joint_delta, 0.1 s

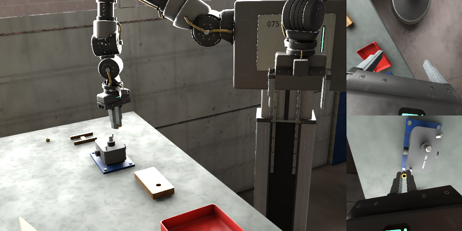R joints -2 125 -76 130 -9 -5 -141, 123 -588 110, 0 0 -100, 86 -51 0, 12. L joints 136 -2 -115 116 -45 31 -150, 387 -1 300, 0 0 -100, 0 100 0, 110. Torso joints 770. Base. Camera 1336 -78 619, -91 -23 -35, -22 97 -4

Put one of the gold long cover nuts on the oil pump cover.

R489491531474484518459488 L500500500501500500501500 B500500500
